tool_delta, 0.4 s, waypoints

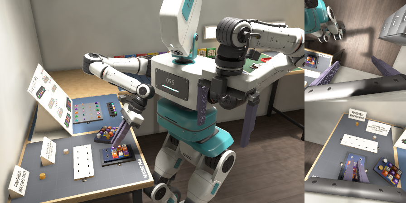R -165 624 895, -52 83 -21, -38 -1 92, 13. L 182 367 579, 0 100 0, 65 0 -76, 128. Base. Camera 1492, 0 43 90, 100 1 0

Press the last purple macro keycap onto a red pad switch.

R481499502493500511487 L500500500500500500500 B500500500
